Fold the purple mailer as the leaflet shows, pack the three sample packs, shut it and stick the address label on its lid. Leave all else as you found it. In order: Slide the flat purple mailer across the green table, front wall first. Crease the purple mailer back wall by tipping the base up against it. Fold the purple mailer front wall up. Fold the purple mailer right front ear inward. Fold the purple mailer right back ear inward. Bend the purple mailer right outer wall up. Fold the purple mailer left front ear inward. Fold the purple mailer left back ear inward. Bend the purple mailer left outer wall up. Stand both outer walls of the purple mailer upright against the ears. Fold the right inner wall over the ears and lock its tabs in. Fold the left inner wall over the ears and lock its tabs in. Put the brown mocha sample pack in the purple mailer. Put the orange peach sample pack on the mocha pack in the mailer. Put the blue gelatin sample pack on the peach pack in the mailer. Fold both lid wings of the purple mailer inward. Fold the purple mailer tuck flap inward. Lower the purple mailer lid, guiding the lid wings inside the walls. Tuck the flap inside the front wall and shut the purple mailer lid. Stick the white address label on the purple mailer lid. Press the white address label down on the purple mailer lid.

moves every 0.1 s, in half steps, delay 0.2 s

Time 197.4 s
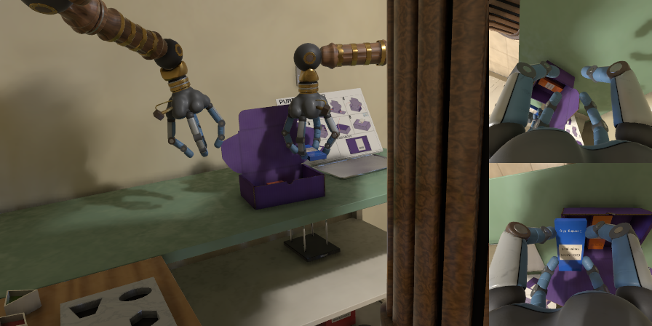C514 R542572565499600506412496547077t500451678i549500678m501548678r451499678e646500550 L463558547523597507403524489065t500542679i542500679m500458679r458500678e413455450

R442552499500500500500e434520490
R463560502498500501500e449524487
R477558505498498501500
R492550505498498501500
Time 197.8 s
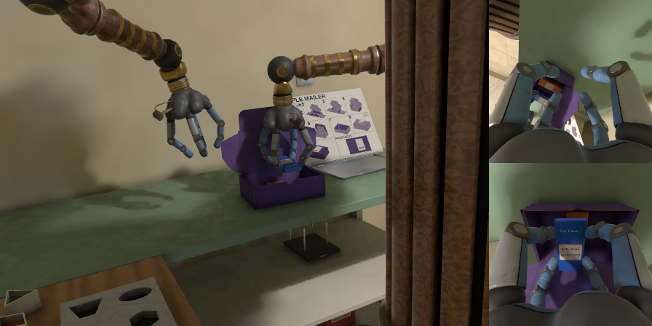C514 R523580563499600506412497547077t500451678i549500678m501548678r451499678e628503550 L463558547523597507403524489065t500542679i542500679m500458679r458500678e413455450

R499542503498500501500
R504530502498500501500
R503518501
R503508501
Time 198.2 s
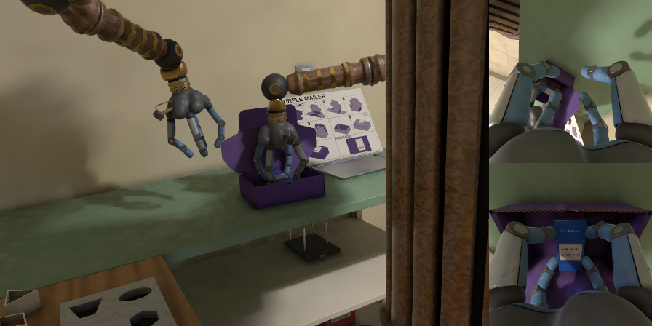C514 R520591564500600504412498547077t500451678i549500678m501548678r451499678e623507547 L463558547523597507403524489065t500542679i542500679m500458679r458500678e413455450

hold
R503498498
hold
hold
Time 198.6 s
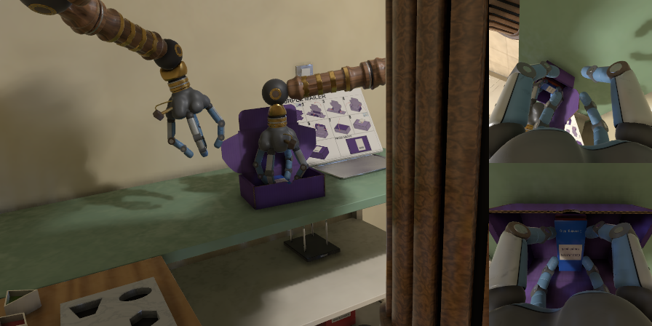C514 R520595565500600503412498547077t500451678i549500678m501548678r451499678e623509546 L463558547523597507403524489065t500542679i542500679m500458679r458500678e413455450

hold
Rt500504499i494496499m496495499r505503499
Rt500499500i499500500m500499500r501500500
Ri501500500m500501500r499500500
Rt500499500i501499500m500502500r498501500
Rt500498500i502499500m499502500r498501500
Rt500497500i502499500m499503500r497501500
Rt500492500i508499500m499509500r492502500
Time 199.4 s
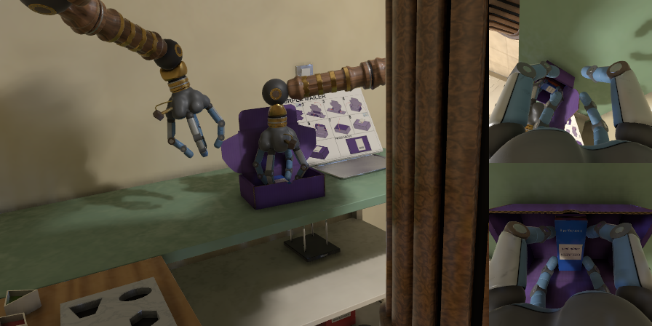C514 R520595565500600503412498547080t500449679i551501679m502550679r450498679e623509546 L463558547523597507403524489065t500542679i542500679m500458679r458500678e413455450

Rt500493500i508499500m499508500
Ri505499500
Ri501500500
hold
